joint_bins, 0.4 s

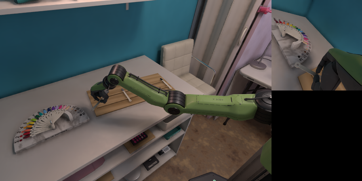R joints 68 33 49 -85 19, 660 -536 93, -1 0 -100, 68 -73 0, 0, tips 18 35 107, 19 56 108, 7 43 71, -10 40 63. Torso joints 553. Base. Camera 686 69 659, -26 -72 -64, -95 30 4

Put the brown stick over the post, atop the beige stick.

127 129 132 126 128 0 128 128 128 128 128 128 128 128 128 128 128 128 128 214 128 127
